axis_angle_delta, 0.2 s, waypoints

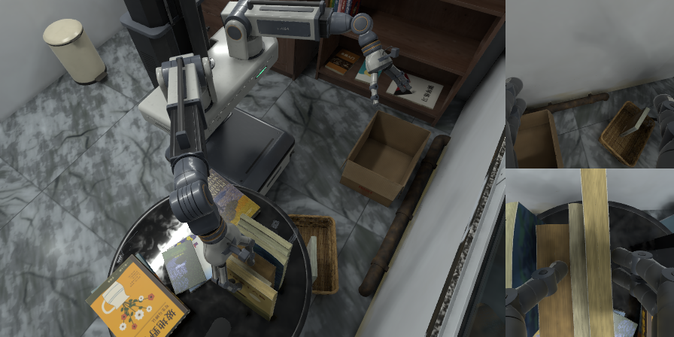R 578 -585 839, 43 -10 -90, -1 -99 10, 43, tips 0 -31 145, 12 30 146, -12 30 146. L 644 166 776, 73 -37 -57, -35 -92 16, 126, tips 0 75 145, 12 -74 147, -12 -74 147. Camera 739 -684 1593, -34 39 -86, 82 56 -7

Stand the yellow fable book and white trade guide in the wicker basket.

right position: -0.1 -1.1 -0.3; rotation: 1.00 0.06 0.00 3.1; gripper: 4.5; thumb: 0.0 0.0 0.0; index: 0.0 0.1 0.0; middle: 0.0 0.0 0.0
